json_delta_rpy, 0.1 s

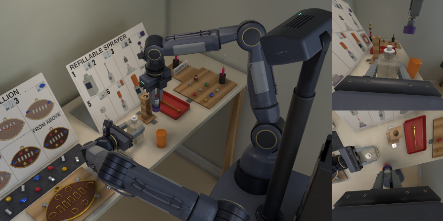R 480 -166 202, 0 -1 -100, -37 -93 1, 22. L 546 -122 70, -22 -97 -14, -97 22 0, 49. Base. Camera -91 856 1214, 34 -66 -67, -89 -46 0

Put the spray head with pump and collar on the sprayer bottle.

{"right": {"position": {"x": 12.4, "y": 8.9, "z": 0.1}, "rotation": {"roll": -0.1, "pitch": 0.1, "yaw": 3.9}, "grip": 0.00}, "left": {"grip": 0.36}}
